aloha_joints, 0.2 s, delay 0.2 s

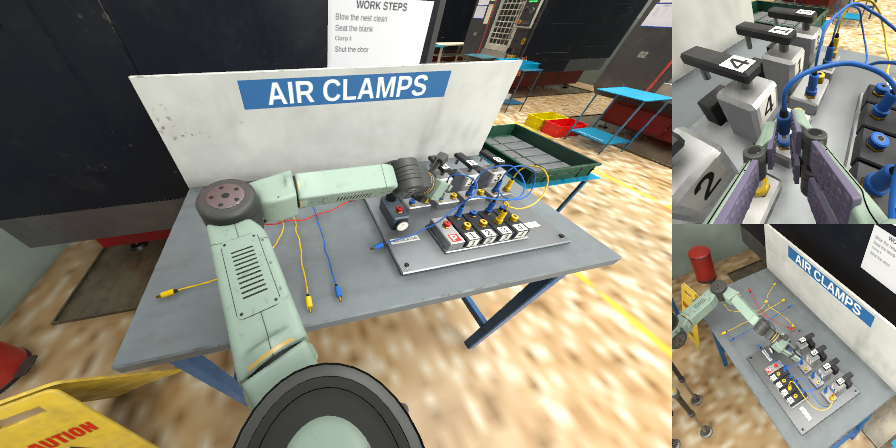R joints -31 98 89 110 117 35 -41, 777 -364 97, 49 -71 -51, -83 -56 -1, 12. Torso joints 609. Base. Head -4 44. Camera 238 -6 493, 72 -5 -69, -7 -100 0
[-0.548, 1.717, 1.560, 1.914, 2.041, 0.619, -0.717, 0.10, 0.609, 0.000, 0.000, 0.000, -0.069, 0.766]

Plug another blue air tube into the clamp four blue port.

[-0.532, 1.687, 1.581, 1.901, 2.076, 0.619, -0.721, 0.00, 0.609, 0.000, 0.000, 0.000, -0.069, 0.766]
